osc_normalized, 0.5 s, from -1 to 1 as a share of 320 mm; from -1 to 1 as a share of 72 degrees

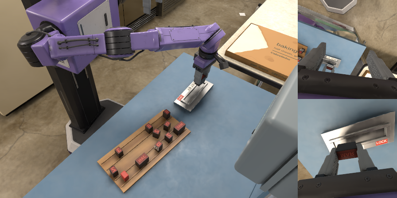R 569 95 84, -1 -1 -100, -29 -96 1, 43. L 298 169 310, 0 0 -100, 0 100 0, 94. Camera 698 -629 773, -30 57 -76, 88 47 0

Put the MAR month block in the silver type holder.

[0.000, 0.010, -0.028, 0.000, 0.002, 0.018, 0.30, 0.000, 0.000, 0.000, 0.000, 0.000, 0.000, -1.00]
